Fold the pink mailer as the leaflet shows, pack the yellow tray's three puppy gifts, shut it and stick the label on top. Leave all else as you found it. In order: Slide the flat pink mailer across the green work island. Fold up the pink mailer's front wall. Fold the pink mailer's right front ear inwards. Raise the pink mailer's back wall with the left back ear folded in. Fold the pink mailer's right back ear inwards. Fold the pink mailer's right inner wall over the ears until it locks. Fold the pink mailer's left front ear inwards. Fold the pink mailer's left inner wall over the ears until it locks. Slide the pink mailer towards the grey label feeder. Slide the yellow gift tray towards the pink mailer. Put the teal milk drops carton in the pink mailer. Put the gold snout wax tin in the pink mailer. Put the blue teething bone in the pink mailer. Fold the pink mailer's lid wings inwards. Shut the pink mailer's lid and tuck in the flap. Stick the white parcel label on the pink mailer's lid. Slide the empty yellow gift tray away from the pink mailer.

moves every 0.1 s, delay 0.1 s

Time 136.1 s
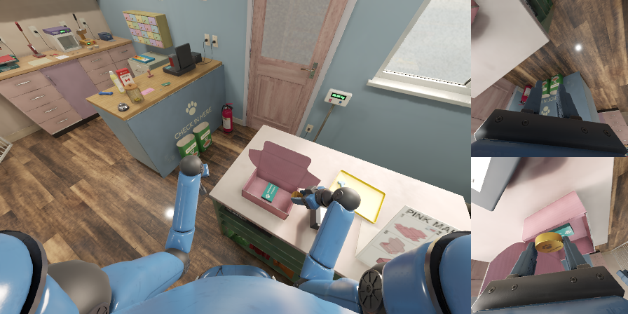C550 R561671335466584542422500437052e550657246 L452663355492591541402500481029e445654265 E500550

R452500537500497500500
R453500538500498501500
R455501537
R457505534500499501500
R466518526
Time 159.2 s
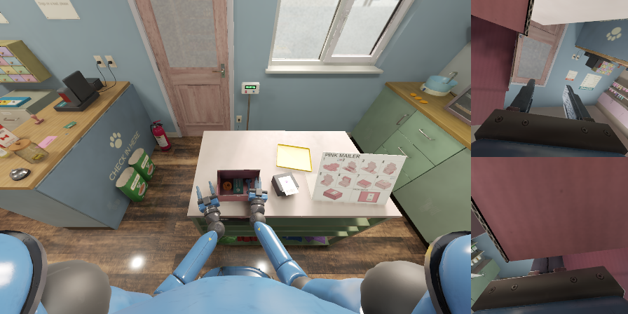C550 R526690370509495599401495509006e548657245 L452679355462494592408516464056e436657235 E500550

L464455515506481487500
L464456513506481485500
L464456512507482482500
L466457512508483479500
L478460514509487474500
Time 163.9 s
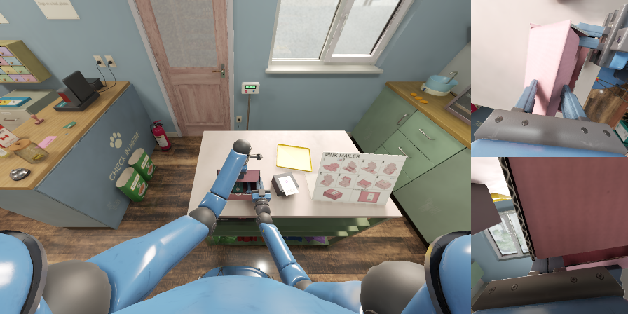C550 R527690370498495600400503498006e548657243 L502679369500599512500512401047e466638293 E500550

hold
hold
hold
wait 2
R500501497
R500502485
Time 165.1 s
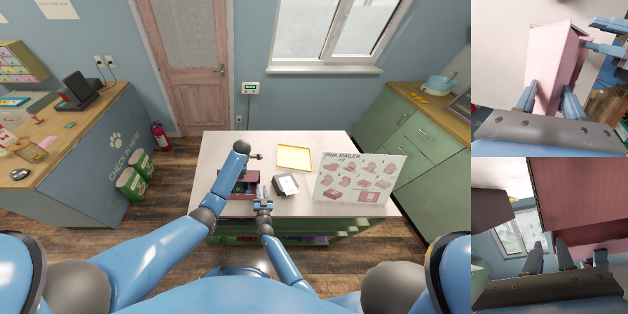C550 R531691354506499600400498506027e554656228 L502679369500599513500513401047e465639291 E500550

R527501494491518515500 L497510500510502500500
R528503495488518516500 L497512498512501500500
R529503495485518519500 L498514494515500500500
R529503495484517521500 L498515492516500500500
R527504494484514523500 L498517492517500500500
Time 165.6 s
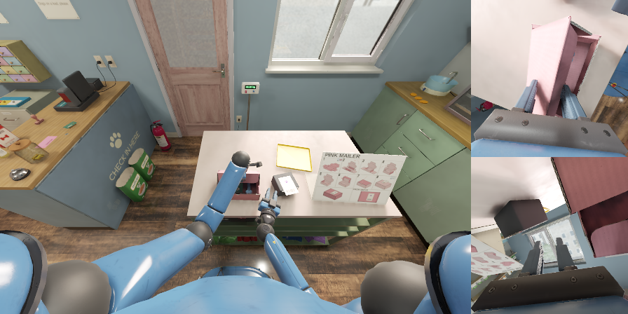C550 R547691349534527590413473541027e555655225 L501684366501594535498535406047e461648277 E500550

R525504493484511524500 L498518492518499500500
R524504493484509525500 L499518493518499500500
R522503495486505527500 L499517495516500500500
R520502496489502528500 L499515496514500500500
R519501496492500527500 L499513496512500500503
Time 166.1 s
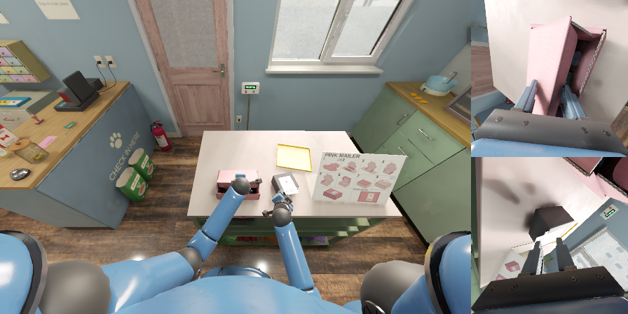C550 R560693346525565572439452564027e548655224 L501693363501579562498562421047e454654261 E500550

R517499497497498527500 L499509494501500500500
R517497498502496527500 L499504491487500500500
R517496498504494527500 L499500489479500500508
R517495499509493528500 L500501490475500501500
R518493500514493528500 L500503492471500501500
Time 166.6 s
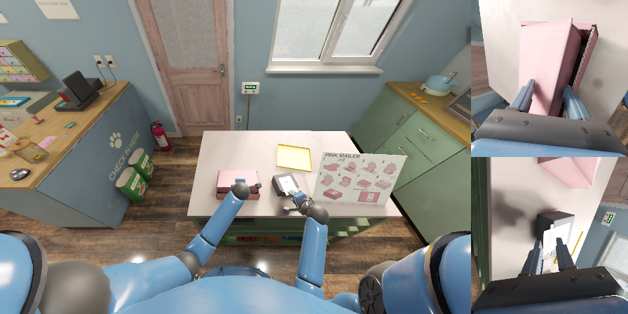C550 R570691344484568572466428560027e542656232 L501696358501587549498549413057e456653266 E500550

R517492499515494525500 L500505493473500500503
R514492499513495520500 L500508494479500500500
R509494500509496512500 L500510495486500500500
R503497500504498505500 L499510496490500500500
L499510498494500500500
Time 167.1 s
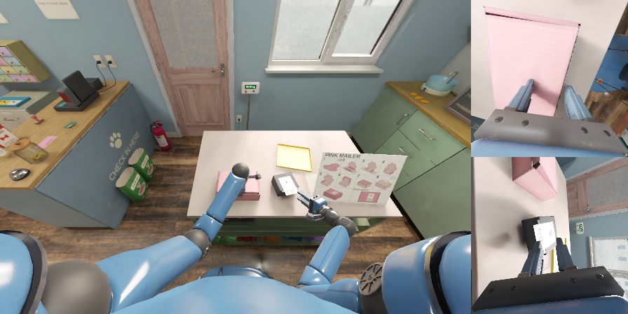C550 R577688343457540581490409540027e546657240 L501699355500599514498514401060e460648278 E500550

L499510499497500500500
L499502500499500500468
R500500500 L497487501500500499500
L490478509499500496500
L478479518498500490500
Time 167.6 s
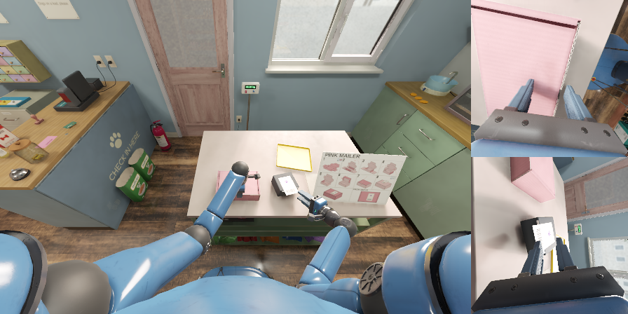C550 R577688343457539581491409540027e546657240 L500698355502600509498509400060e460646281 E500550

L470483525497501487500
L466485527497501486500
L466486528497500485500
L467486527496500485500
L472487523497501488500
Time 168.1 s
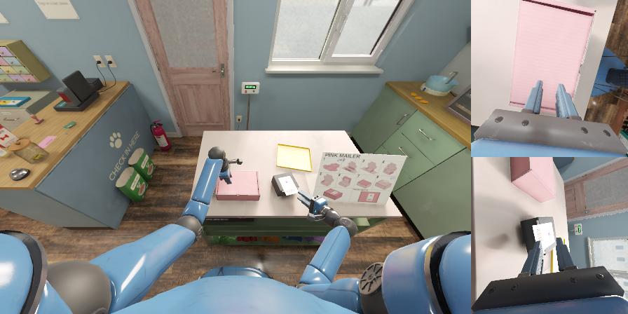C550 R578688343457540581491409540027e546657240 L485690368524597503498504400028e452644289 E500550

L478490518498501491500
L486493511499500494500
hold
L499500500
hold
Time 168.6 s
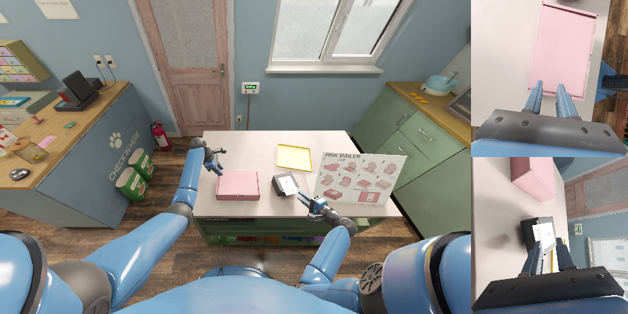C550 R578688343457540581491409540027e546657240 L475686376539592499498500400028e445639297 E500550

hold
hold
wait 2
L501500499
hold
hold
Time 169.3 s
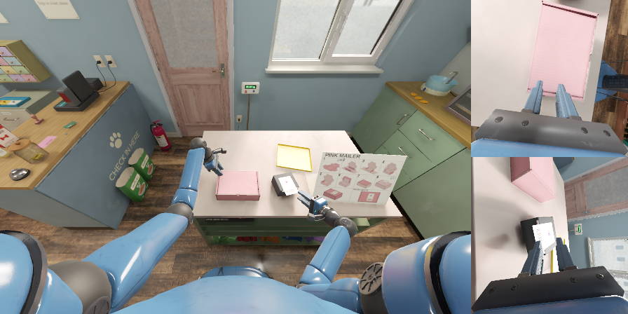C550 R578688343457540581491409540027e546657240 L475686376538592499498500400028e445639297 E500550

hold
R498513505
R497526511
R495527513
R494521513
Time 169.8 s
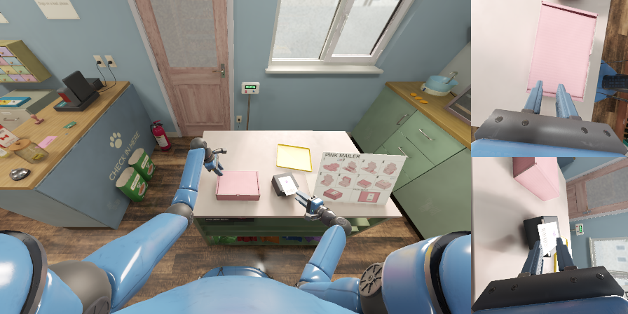C550 R576697347456539581491409540027e549657242 L475686376538592499498500400028e445639297 E500550

R494514513
R493508512500500500472
R495502508
R498498503
R500496501
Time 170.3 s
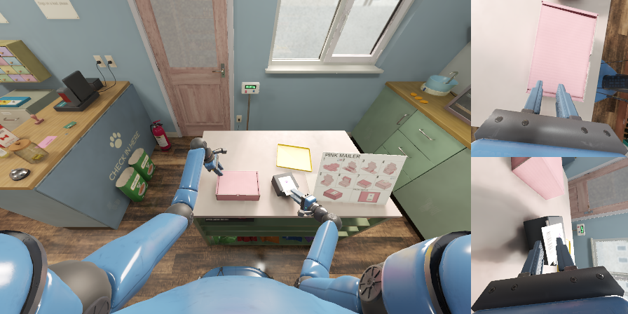C550 R574700353457539581491409539022e551657245 L475686376538592499498500400028e445639297 E500550

R500496500
R500496501
R500498500
R500499500
hold
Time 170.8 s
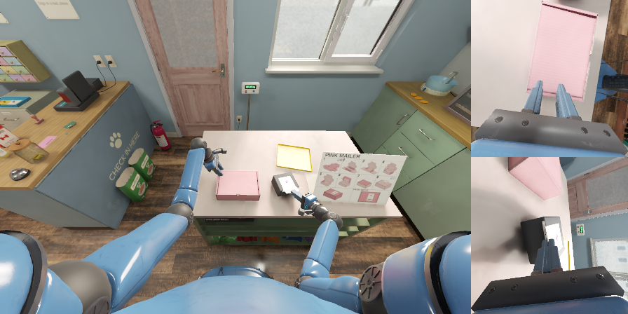C550 R574699353456539581491409539000e550657245 L475686376538592499498500400028e445639297 E500550

hold
R501489497
R501478494
R502468491
R500461492
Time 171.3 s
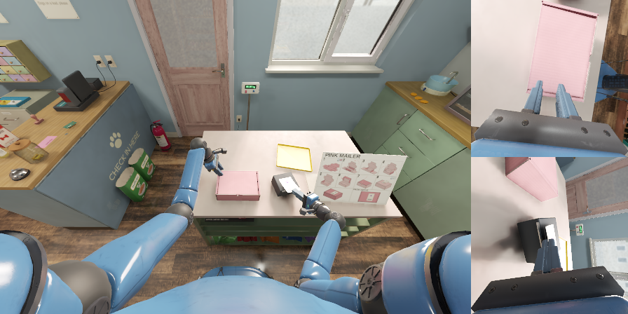C550 R574693351456540581491409540000e549657243 L475686376538592499498500400028e445639297 E500550

R488464495500501500500
R473472500500502500500
R458484506500504500500
R448494510500505500500
R443498510500505500500
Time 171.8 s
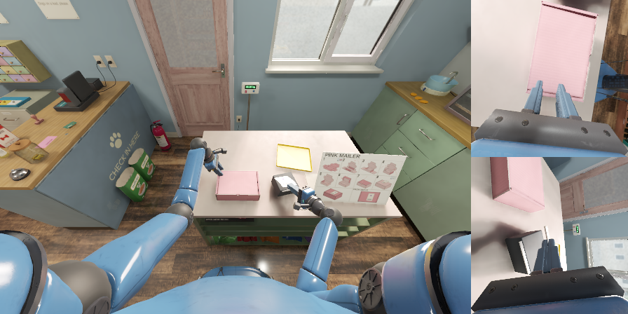C550 R560678352461540583492409541000e544657235 L475686376538592499498500400028e445639297 E500550

R443499510501506500500
R444500510501506501500
R444500510500505501500
R445499510500505500500
R447499511500505500500
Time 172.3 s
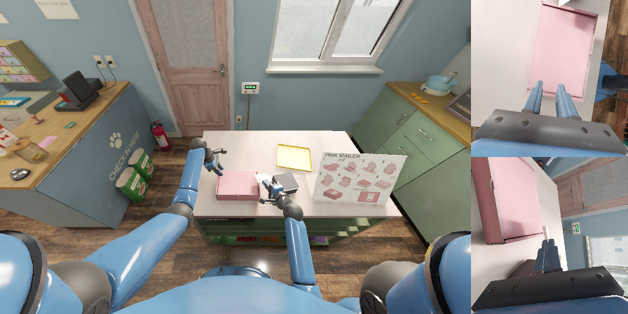C550 R527678358471540587497409541000e549656227 L475686376538592499498500400028e445639297 E500550

R446499511500505500500
R447500510500505500500
R460504507501504500500
R477512504
R491518500
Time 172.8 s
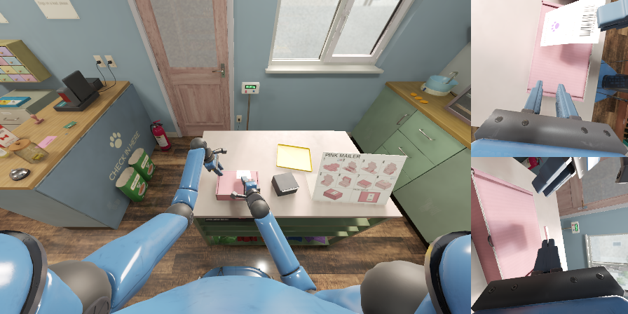C550 R504680362478540589500409541000e551657237 L475686376538592499498500400028e446639297 E500550

R498520497500500501500
R501519496 L512502499
R501517495 L526505499
R501515495499500500500 L539508499
R500515494497500500500 L547510498
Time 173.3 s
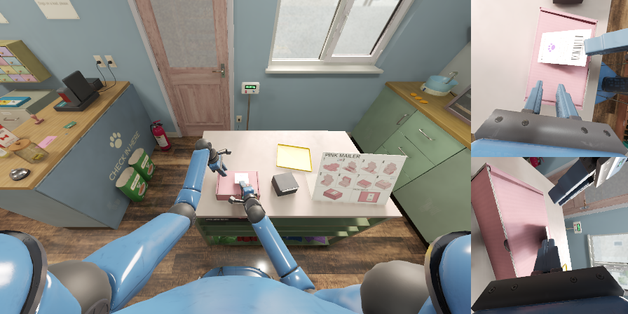C550 R503690361477540589501409541000e551657237 L485688376538592499498500400028e450638297 E500550

R500515494496500500500 L550511498
R500516495495500500500 L549511498
R500511497496500500500 L534515498
L516519499
L504518500
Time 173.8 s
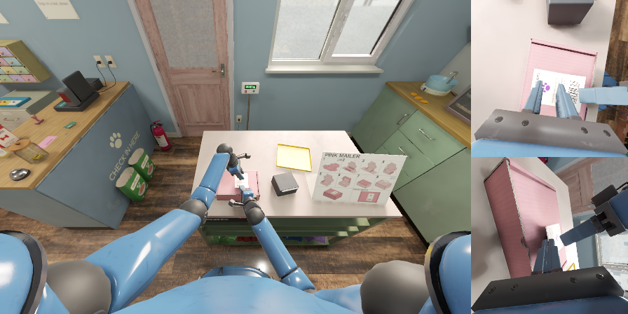C550 R503696358477545586501412547000e551657237 L505696375538592499498500400028e458635299 E500550

L500514500
L499508500
hold
hold
R500495499500500500512
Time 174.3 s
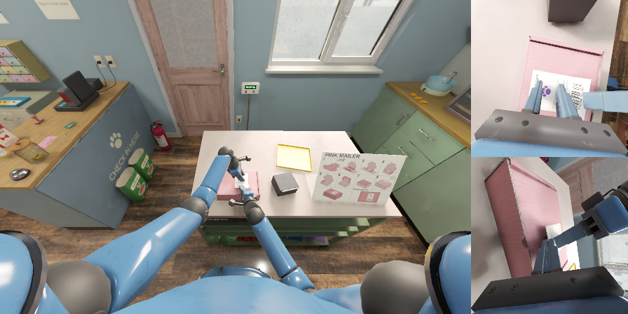C550 R503697359477546586501412547000e551657238 L506699375539592499498500400029e459635300 E500550

R500493499
hold
R500494497
R500492486
R502488476
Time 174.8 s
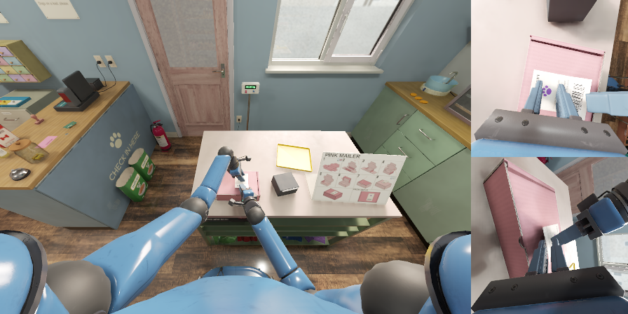C550 R503694356477546586501412547012e552657235 L506699375539592499498500400029e459635300 E500550

R512486474
R525485476 L500502498
R535485481 L500494489
R540487486 L500485480
R535489489 L499490478
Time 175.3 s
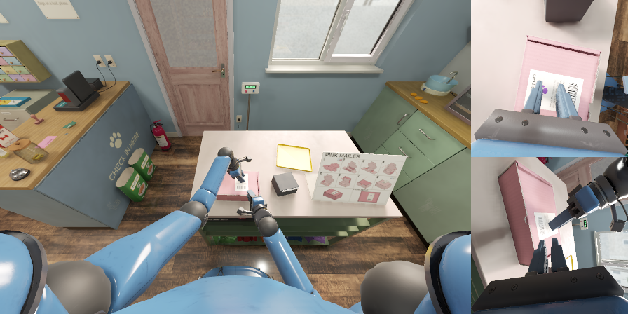C550 R517686344477546586501412548012e557653218 L506696370538592499498500400028e458639294 E500550

R525492491 L499502481
R513496496 L499511488
L499513497
L500509501
L500501501
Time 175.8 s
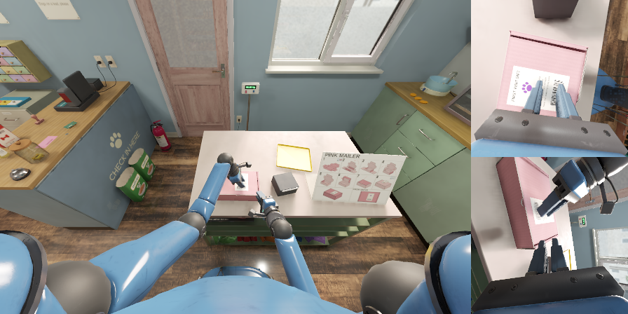C550 R524684342477546586501412547012e555652214 L506700365539592500498500400028e457642290 E500550

R500500500 L499489500
L495475501
L479471502
L463475503
L455479504
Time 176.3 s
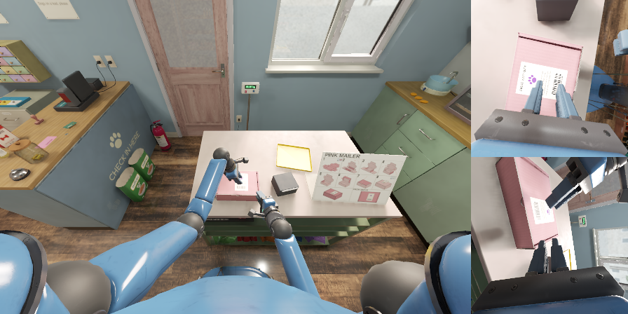C550 R524684342477546586501412547012e555652214 L497689366538592500498500400028e453643289 E500550

L454482505
L462486504
L473490503
L486494501
hold
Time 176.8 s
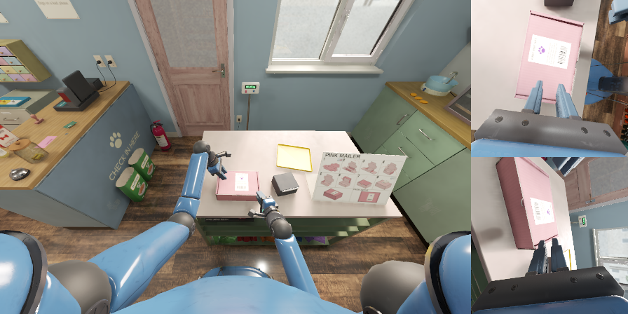C550 R524684342477546586501412547012e555652213 L479682368539592500498500400028e447643290 E500550

hold
hold
R518497496495504498516
R537493492489510497500
R551490488484514496500
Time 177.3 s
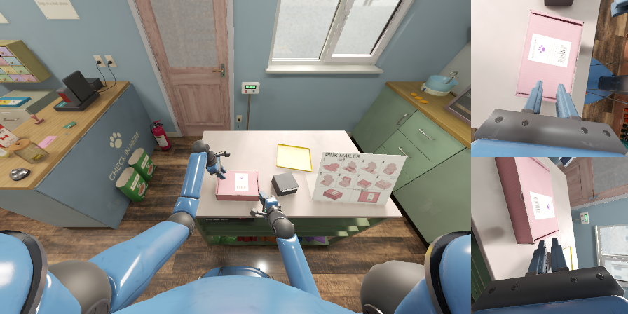C550 R529683341482551584501415552012e554652213 L479682368538592499498500400028e447643290 E500550

R558490486482517496500
R561489485481519497500
R562488484481520498500
R562488484481521500500
R559488484481521501500
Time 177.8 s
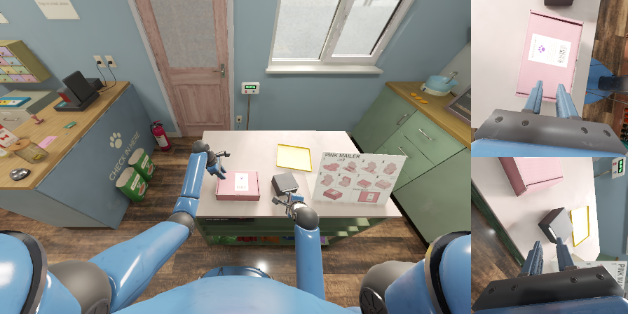C550 R564677332511579561522438575028e545654221 L479682368538592499498500400028e447643290 E500550

R549490486484518501500
R536492489488514501500
R520495494493508500500
hold
R500500499499501500500
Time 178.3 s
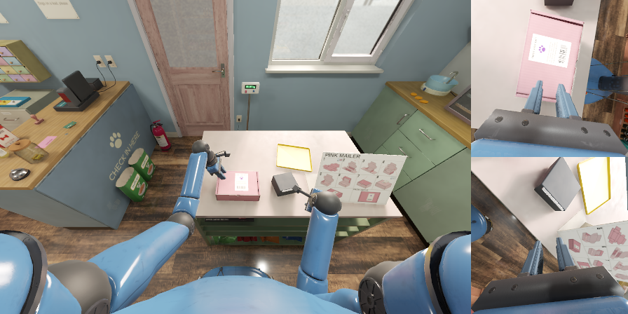C550 R580673327521588542539453579028e545657234 L479682368538592499498500400028e446643290 E500550

hold
hold
hold
hold
R501500501
hold
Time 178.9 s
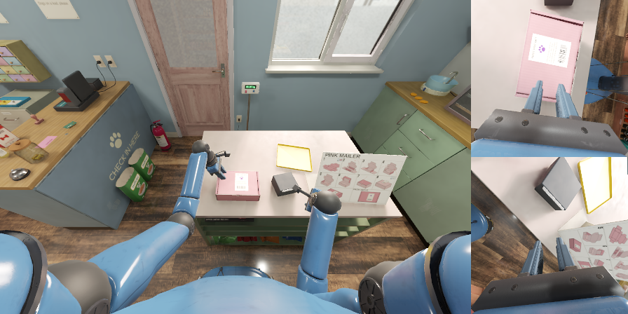C550 R580673327521589542540454579028e546657234 L479682368538592499498500400028e447643290 E500550

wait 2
B500499500
B499498501
B499496502
B498494503
B497492503
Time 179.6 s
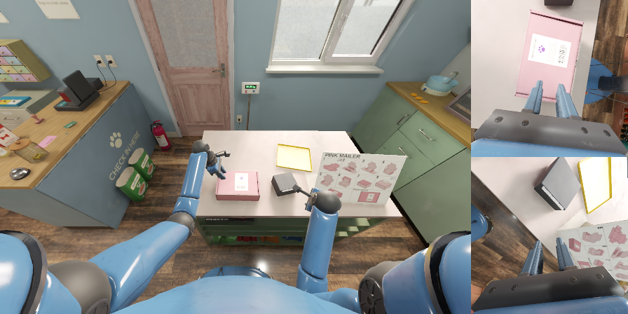C550 R580673327521588542540453579028e547657234 L479682368539592499498500400028e447643290 E500550

B496490504
B495488505
B494486506
B494484507
B493482508
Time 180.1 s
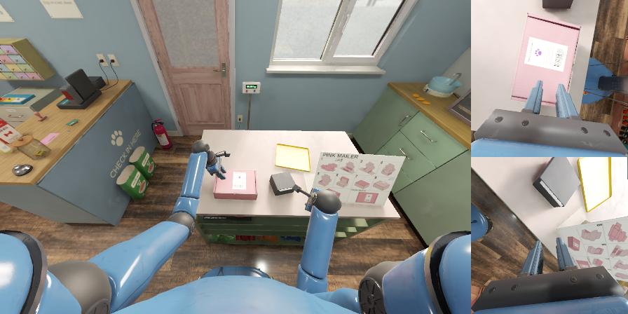C550 R580673327521589542540453579028e547657234 L479682368538592499498500400028e448643290 E500550

R501500500 B492480509
B492478509
B491476510
B490474511
B489473512
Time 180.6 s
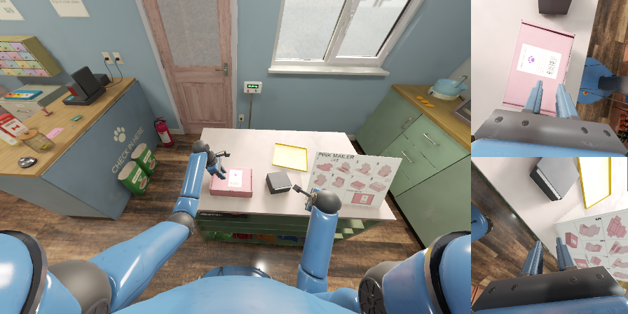C550 R580673327521589542540453579028e548657234 L479682368538592499498500400028e448643289 E500550

B489471512
B489469513
B488468514
B487466515
B487465515
